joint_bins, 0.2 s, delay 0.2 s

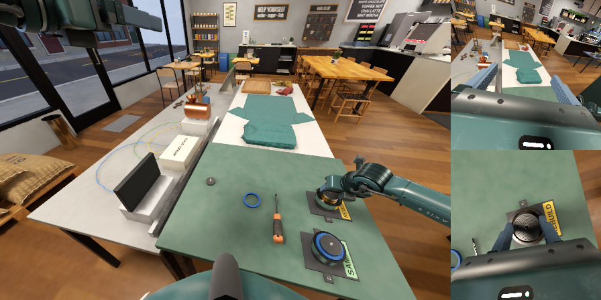R joints 34 71 -50 108 -133 64 56, 480 -401 86, 46 -13 -88, -28 -96 -1, 54. L joints 80 52 -30 121 -116 71 34, 491 176 575, 87 -47 -17, -47 -88 1, 110. Torso joints 470. Base. Camera 115 0 570, 79 0 -62, 0 -100 0

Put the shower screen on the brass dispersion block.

127 127 127 127 127 127 128 103 128 128 128 128 128 128 128 255 128 128 128 128
